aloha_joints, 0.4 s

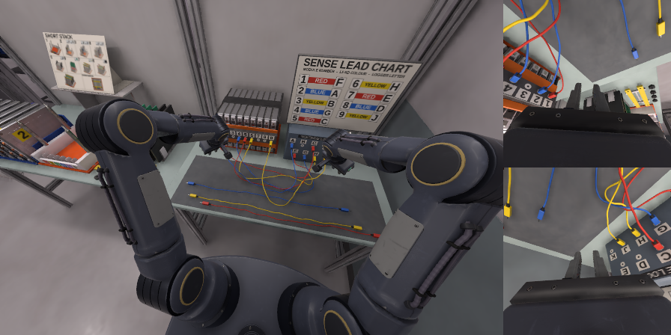R joints -18 35 -14 94 -51 47 88, 569 -251 166, 33 -36 -87, 75 66 1, 22. L joints -2 32 -1 94 -59 49 86, 565 310 165, 32 37 -87, -75 66 0, 22. Torso joints 531. Base. Camera 49 16 718, 63 13 -77, 20 -98 0
[-0.034, 0.554, -0.014, 1.643, -1.035, 0.848, 1.499, 0.20, -0.314, 0.615, -0.236, 1.633, -0.896, 0.824, 1.528, 0.20, 0.531, 0.000, 0.000, 0.000]

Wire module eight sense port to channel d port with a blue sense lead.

[-0.024, 0.580, -0.132, 1.724, -1.054, 0.845, 1.801, 0.20, -0.340, 0.660, -0.350, 1.730, -0.892, 0.825, 1.849, 0.20, 0.531, 0.000, 0.000, 0.000]
